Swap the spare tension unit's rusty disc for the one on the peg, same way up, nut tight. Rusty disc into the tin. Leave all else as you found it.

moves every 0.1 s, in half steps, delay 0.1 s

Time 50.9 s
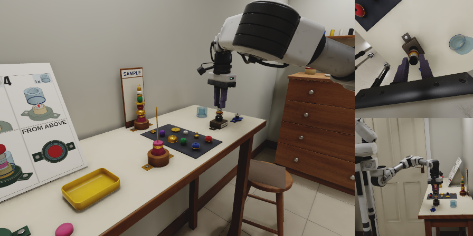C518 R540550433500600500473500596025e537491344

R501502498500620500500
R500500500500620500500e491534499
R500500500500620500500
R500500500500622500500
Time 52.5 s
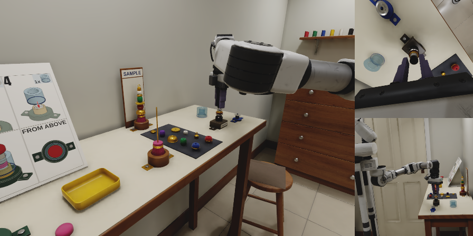C518 R540550433500600500506500400025e534506345

R500500500500620500500e502484497
R500498500500620500500
R500500500500622500500
R500500500500620500488
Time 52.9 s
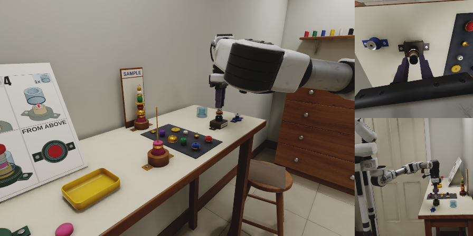C518 R540550433500600500430500428025e534506345

R500500500500616500500
R500500500500602500500
R500502500500566500500
hold
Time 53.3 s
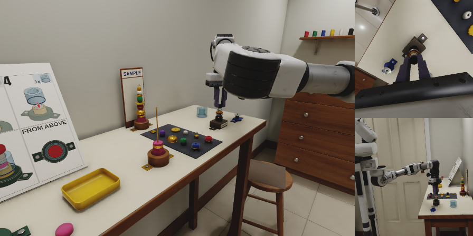C518 R540550433500600500401500488017e533508346

hold
R498502499500500500494
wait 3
R498502499500458500500
R498500499500416500500
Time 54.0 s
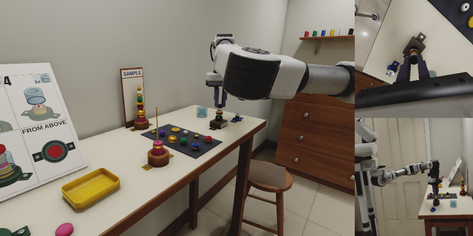C518 R540550433500600500401500489017e533508345

R498500499500390500500
R498500499499382502500
R498500499500378500500
R500500500500378500500
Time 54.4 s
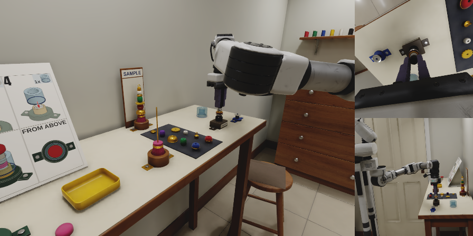C518 R540550433500600500435500424017e534504345

R500500500500378500500
R500500500500378500500
R500500500500378500500
R500500500500380500500
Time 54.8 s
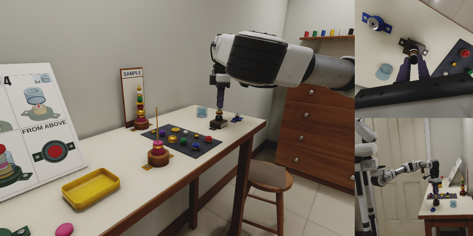C518 R540550433500600500513500401017e535499344

R500500500500380500500
R499500502500380500500
R499500502500378500500e504480501
R499500502500378500500
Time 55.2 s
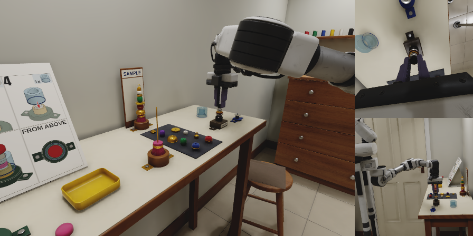C518 R540550433500600500582500443017e536494344

R499500502500380500500
R499500502500380500500
R499500502501378498500
R499500502502378501500
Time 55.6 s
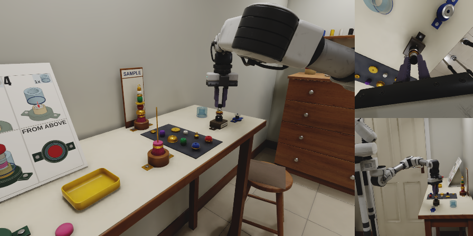C518 R540550433500600499597500523017e538489344

R499500502500380500500e503490500
R499500502500380500500e500498500
R499500502500380500500e500498500
R499500502502378501500e500502500
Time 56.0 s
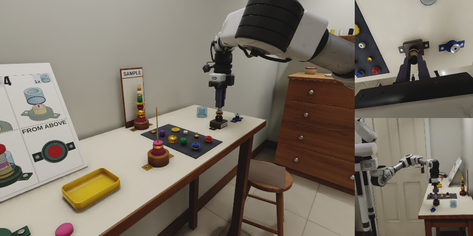C518 R540550433500600500548500588017e538486344

R497500500502378501500
R497500500500378500500e497510500
R497500500500380500500e497506500
R497500500500380500500
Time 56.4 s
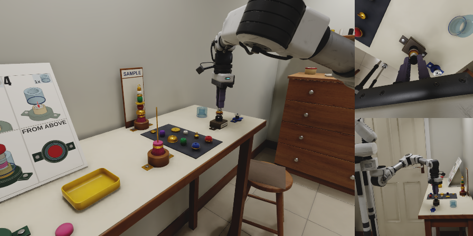C518 R540550433500600500466500594017e538487344

R497500500500384500500
R497500500500396500510
R497500500500434500508
R497500500500472500500
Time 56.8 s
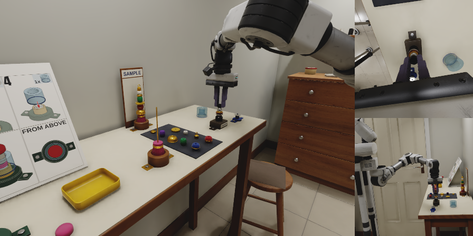C518 R540550433500600500411500546019e540482344

hold
R500500500500508500500
R500500500499542502500
R500500500499580502500e490530497
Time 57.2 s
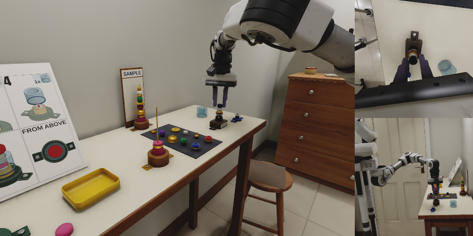C518 R540550433500600500410500544025e540482344

R502500501500606500500
R500500500500616500500
R500500500500620500500
R501502498500622500500
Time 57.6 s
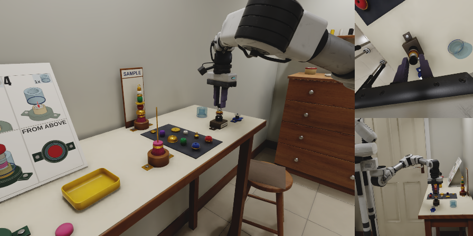C518 R540550433500600500463500593025e537489344

R500500500500622500500
R500500500500620500500
R500500500500620500500
R501502498500620500500e492534501
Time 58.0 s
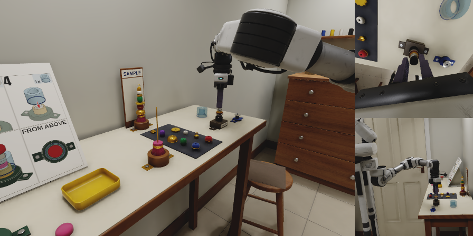C518 R540550433500600500544500590025e536495344

R500500500500622500500
R500500500500622500500
R500500500500620500500
R500502500500620500500
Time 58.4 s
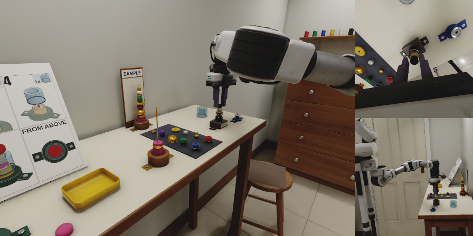C518 R540550433500600500596500527025e535501344

R502500501500620500500
R500500500500622500500
R500500500500622500500e496526502
R500500500500620500500e499508502
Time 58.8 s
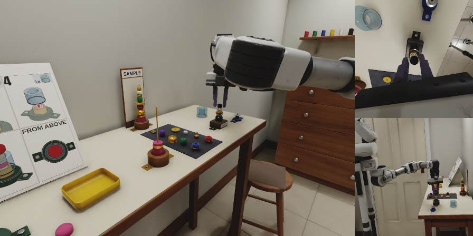C518 R540550433500600500584500446025e534505345

R500500500500620500500e502488494
R500500500500620500500
R500500500500622500500
R500500500500622500500
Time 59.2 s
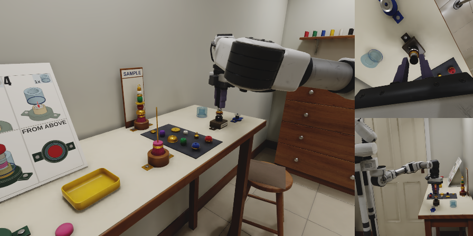C518 R540550433500600500517500401025e534505345

R500500500500620500500e501492498
R500500500500620500500e502484497
R500500500500620500500
R500500500500620500488
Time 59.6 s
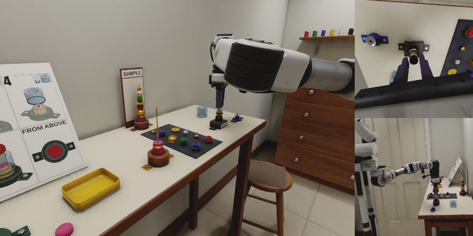C518 R540550433500600500438500421025e534504345

R500500500500616500500
R500500500500604500500
R498500499500566500500
hold
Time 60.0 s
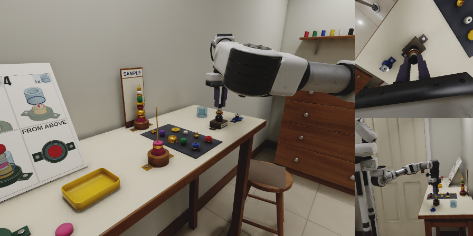C518 R540550433500600500401500485017e534508345

R498500499500504500494
hold
hold
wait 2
R498500499500458500500
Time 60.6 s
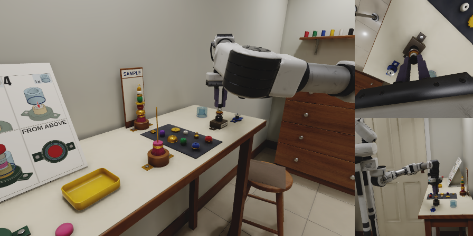C518 R540550433500600500400500491017e533508345

R498500499500416500500
R498500499500388500500
R498500499500382500500
R498500499500378500500
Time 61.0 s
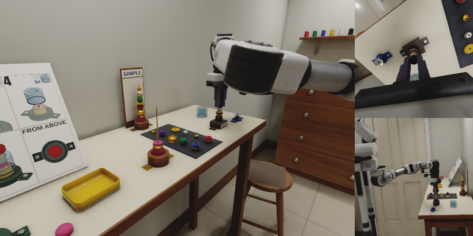C518 R540550433500600500427500432017e534504345

R500500500500376500500
R500500500500378500500
R500500500500378500500
R500500500500378500500
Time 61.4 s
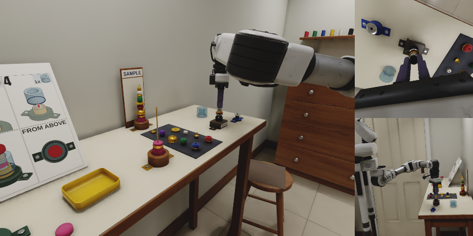C518 R540550433500600500503500400017e535500344

R500500500500378500500
R500500500500380500500
R499500502500380500500
R499500502500380500500
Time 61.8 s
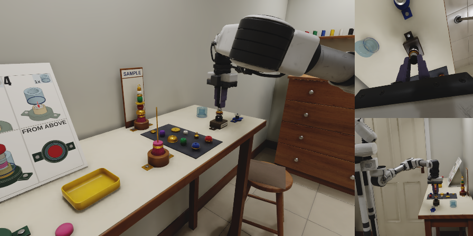C518 R540550433500600500576500435017e536494344

R499500502500378500500
R499500502501378498500
R499500502501378498500
R499500502500380500500e506480499
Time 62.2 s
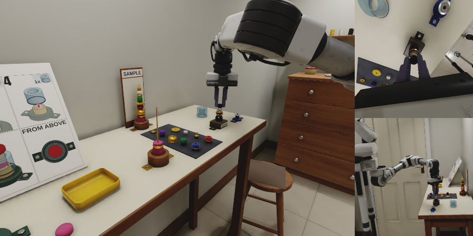C518 R540550433500600500599500514017e538487344

R499500502500380500500e497506500
R498500503500380500500
R498500503500378500500e500500500
R498500503500378500500e500500500
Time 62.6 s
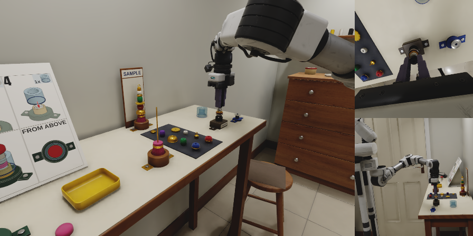C518 R540550433501600500556500583017e538486344

R496500502502378501500e501498498
R497500500500380500500e498506499
R497500500500380500500e500502500
R497500500500380500500e502496501
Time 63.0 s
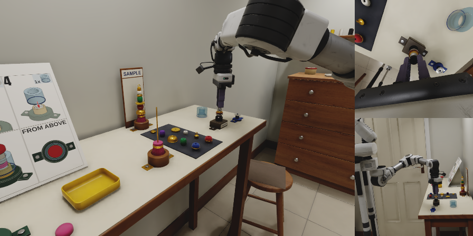C518 R540550433501600500477500597017e538487344

R497500500499380502500e499502502
R497500500499384502500
R497500500500396500510e504488501
R497500500500432500508
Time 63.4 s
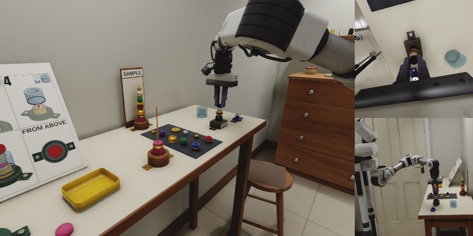C518 R540550433500600500415500552017e539485344

hold
hold
R500500500500508500500
R500498500500544500500
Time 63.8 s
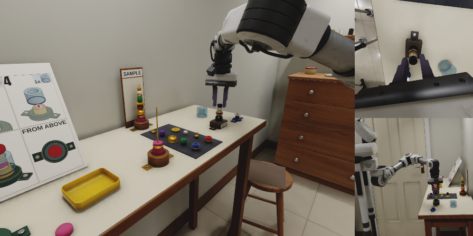C518 R540550433500600500409500542025e539485344

R500500500500584500500
R500500500500610500500
R500502500500618500500
R500500500500620500500
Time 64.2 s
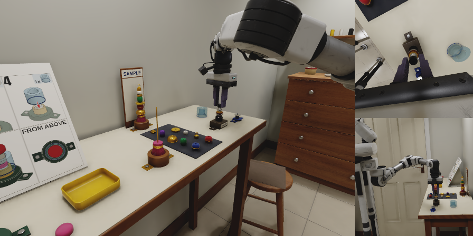C518 R540550433500600500455500589025e537490344

R501500498502620501500e490536500
R500500500502620501500
R500502500500622500500
R500502500499622502500
